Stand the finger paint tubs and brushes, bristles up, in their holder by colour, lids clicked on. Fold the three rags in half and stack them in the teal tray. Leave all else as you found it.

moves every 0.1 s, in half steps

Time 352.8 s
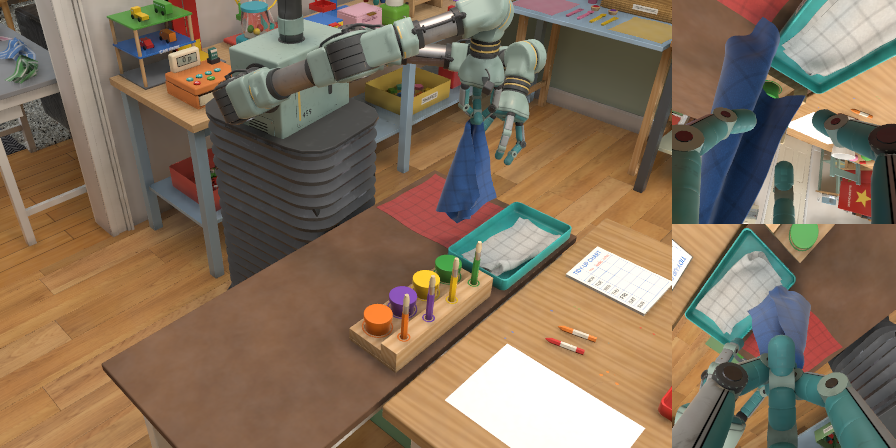C536 R574664569500600500416500554015t500503641i484501632m523485627e509626568 L593694585471578445586547521054t500535647i530483647m470483647e601676681

L511536454502500513500
L493552447
L488558444
L484558449
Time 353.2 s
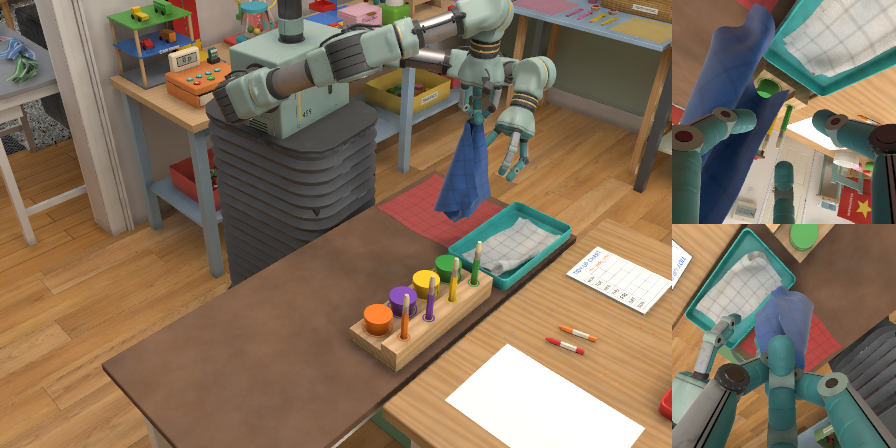C536 R574664569500600500416500554015t500504640i484501632m523485627e509626568 L593701576465576446582553521054t500535647i530483647m470483647e599679673

L481556457
L484544467
L488536477
L495520488
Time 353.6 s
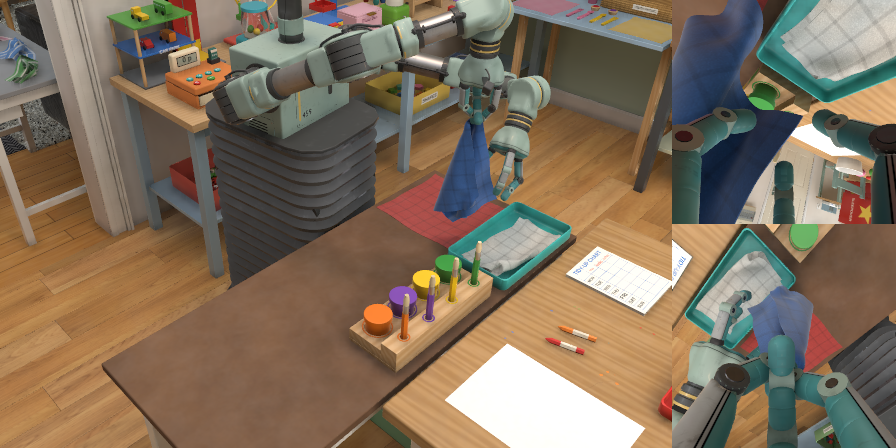C536 R574664569500600500416500554015t500504640i484501632m523485627e509626568 L590710569465576446582553522054t500535647i530483647m470483647e597683668

hold
hold
L503502500
hold
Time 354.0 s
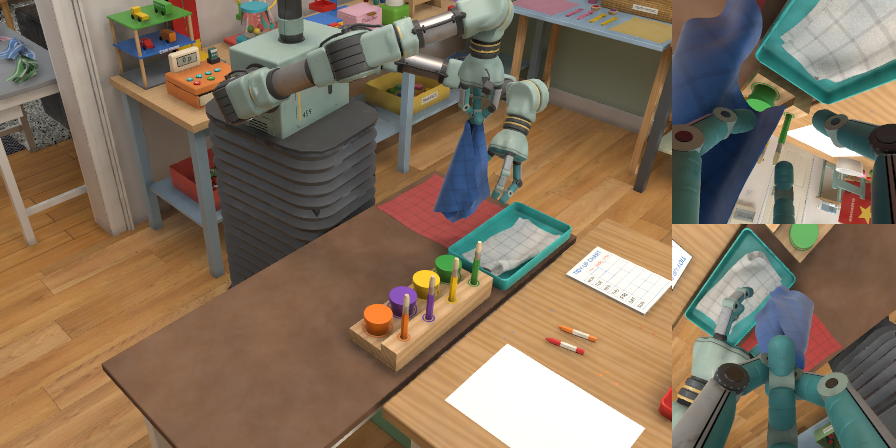C536 R574663569500600500416500554015t500504640i484501632m523485627e509626568 L589711569465577446582553522054t500535647i530483647m470483647e597684668

hold
hold
hold
hold
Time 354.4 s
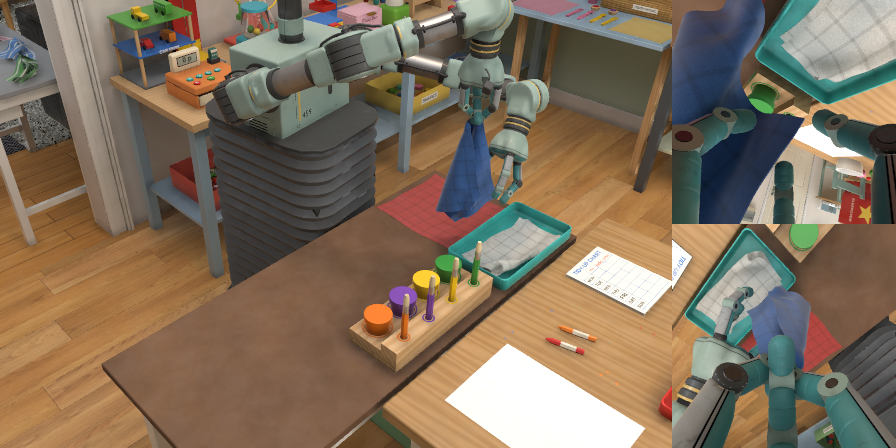C536 R574664569500600500416500554015t500503640i484501632m523485627e509626568 L589711569465576446582553522054t500535647i530483647m470483647e597684668

hold
hold
hold
hold
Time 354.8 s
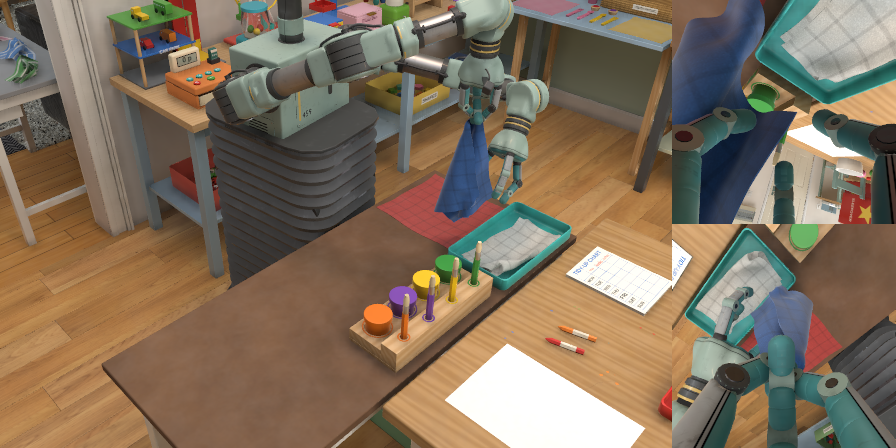C536 R574664569500600500416500554015t500504640i484501632m523485627e509626568 L589711569465576446582553522054t500535647i530483647m470483647e597684668

hold
hold
hold
hold
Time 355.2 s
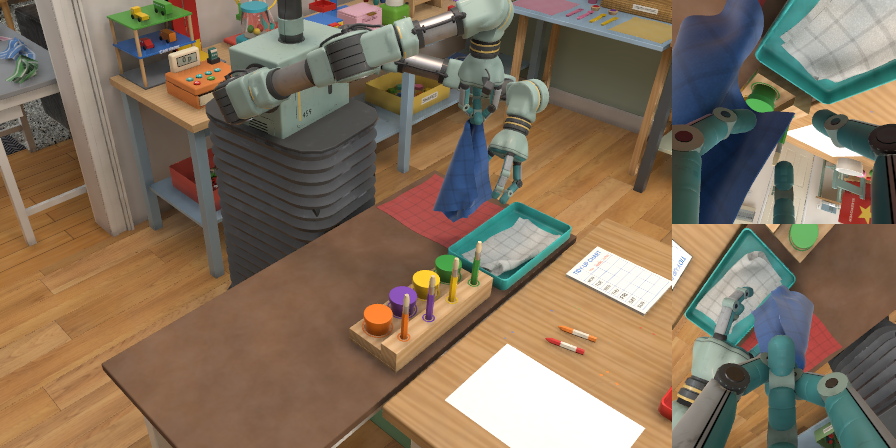C536 R574664569500600500416500554015t500504640i484501632m523485627e509626568 L589711569465576446582553522054t500535647i530483647m470483647e597684668

hold
hold
hold
hold
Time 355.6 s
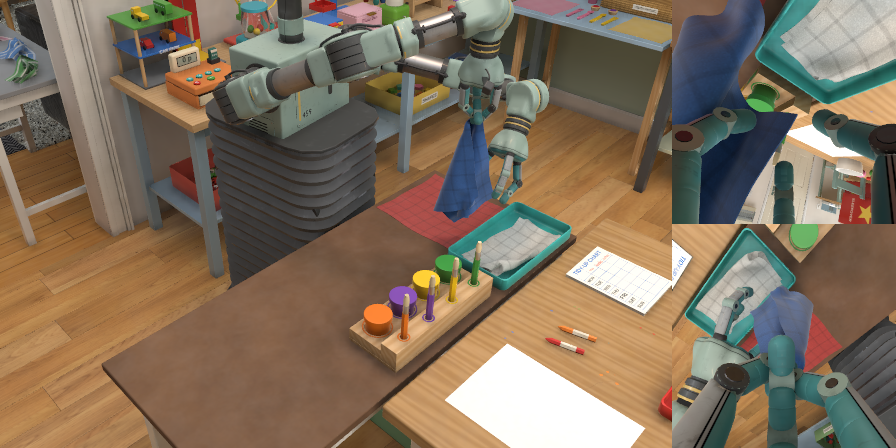C536 R574664569500600500416500554015t500504640i484501632m523485627e509626568 L589711569465576446582553522054t500535647i530483647m470483647e597684668

hold
hold
hold
hold
